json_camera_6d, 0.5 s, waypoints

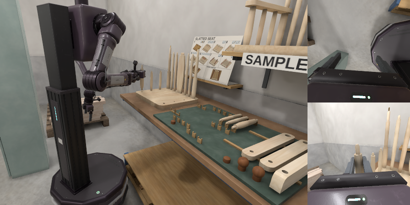R -89 -238 1316, 30 -35 89, 96 12 -27, 23. L -553 112 1444, -22 87 43, 57 47 -67, 110. Base. Camera 1162, 3 -95 -32
{"right": {"position": [-0.089, -0.238, 1.316], "rotation": [0.014, -0.931, -0.365, 0.955, 0.120, -0.270], "gripper": 0.023}, "left": {"position": [-0.553, 0.112, 1.444], "rotation": [0.792, -0.102, 0.602, 0.570, 0.474, -0.671], "gripper": 0.110}, "base": [0.000, 0.000, 0.000]}

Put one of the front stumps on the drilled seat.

{"right": {"position": [-0.088, -0.228, 1.319], "rotation": [0.014, -0.931, -0.365, 0.955, 0.120, -0.270], "gripper": 0.000}, "left": {"position": [-0.553, 0.112, 1.444], "rotation": [0.792, -0.102, 0.602, 0.570, 0.474, -0.671], "gripper": 0.110}, "base": [0.000, 0.000, 0.000]}
